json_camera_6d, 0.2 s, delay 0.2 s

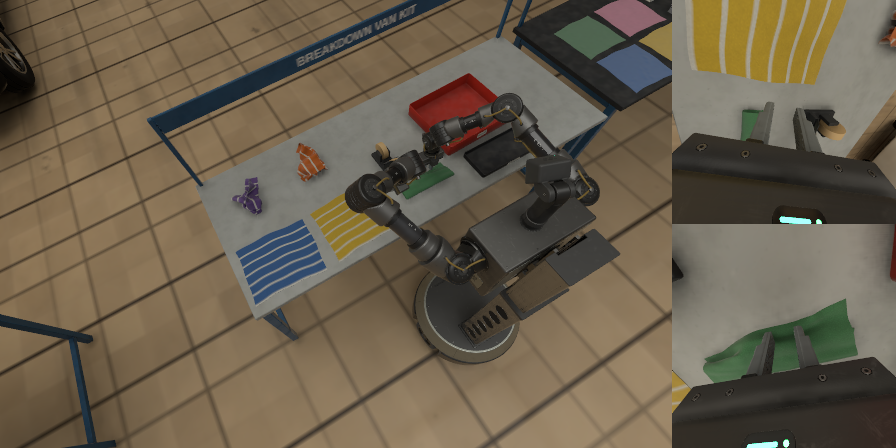R 420 -254 1624, 9 45 89, 90 -42 11, 28. L 227 -161 1474, -10 13 99, -49 -87 7, 28. Base. Camera 1407, -9 -45 -89
{"right": {"position": [0.420, -0.254, 1.624], "rotation": [-0.421, -0.793, 0.441, 0.902, -0.416, 0.113], "gripper": 0.028}, "left": {"position": [0.227, -0.161, 1.474], "rotation": [-0.867, 0.475, -0.153, -0.488, -0.870, 0.065], "gripper": 0.028}, "base": [0.000, 0.000, 0.000]}

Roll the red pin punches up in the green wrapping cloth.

{"right": {"position": [0.419, -0.253, 1.627], "rotation": [-0.445, -0.780, 0.440, 0.891, -0.435, 0.131], "gripper": 0.028}, "left": {"position": [0.227, -0.162, 1.474], "rotation": [-0.867, 0.475, -0.153, -0.488, -0.870, 0.065], "gripper": 0.028}, "base": [0.000, 0.000, 0.000]}
